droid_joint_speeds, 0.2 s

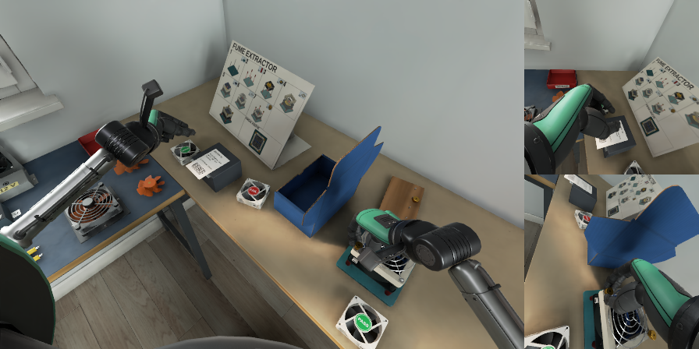R joints -1 32 -24 121 26 -66 6, 387 -121 116, 0 1 -100, 87 50 0, 9, tips 14 33 124, 24 56 125, 6 59 125, -10 44 55, -22 42 51. L joints -5 46 -3 118 11 -53 106, 523 333 247, 65 -41 -64, -54 -84 0, 8, tips 15 -31 124, 15 -63 125, 7 -44 75, -10 -40 66, -21 -39 60. Torso joints 394. Base. Head 15 48. Camera 82 20 650, 64 17 -75, 26 -97 0

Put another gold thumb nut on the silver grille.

[-0.24, -1.00, -0.13, 0.04, -2.15, -0.83, 1.86, 1.00, 0.000, 0.000, 0.000, 0.000, 0.000, 0.000, 0.000, 0.000, 0.000, 0.000, 0.000, 0.000, 0.000, 0.000, 0.000, 0.01, 0.00, -0.01, -0.01, 0.00, 0.00, 0.00, 0.92, 0.000, 0.000, 0.000, 0.000, 0.000, 0.000, 0.000, 0.000, 0.000, 0.000, 0.000, 0.000, 0.000, 0.000, 0.000, 0.001, 0.000, 0.000, 0.00, 0.00, 0.00]
